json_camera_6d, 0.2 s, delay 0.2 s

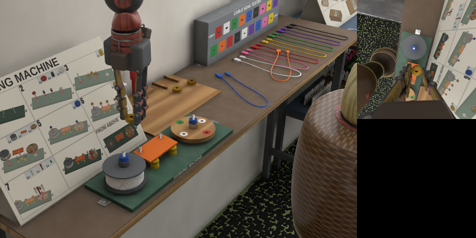R -108 -15 1199, 1 86 52, -93 -19 33, 27. Base. Camera 761, 0 -86 -51
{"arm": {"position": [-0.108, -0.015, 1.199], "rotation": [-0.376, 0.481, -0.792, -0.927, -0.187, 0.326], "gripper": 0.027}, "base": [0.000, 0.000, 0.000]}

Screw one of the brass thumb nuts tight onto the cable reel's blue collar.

{"arm": {"position": [-0.127, 0.008, 1.139], "rotation": [-0.317, 0.483, -0.816, -0.949, -0.158, 0.274], "gripper": 0.001}, "base": [0.000, 0.000, 0.000]}
